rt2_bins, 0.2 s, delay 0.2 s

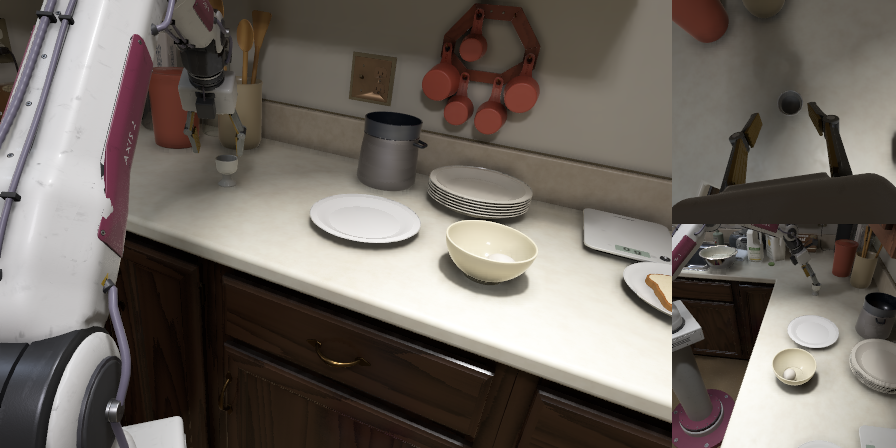R 735 -224 100, 48 -15 -87, -30 -96 0, 80. Camera -266 -109 413, 83 -34 -44, -33 -94 9

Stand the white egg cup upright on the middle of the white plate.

0 135 122 115 128 128 128 114
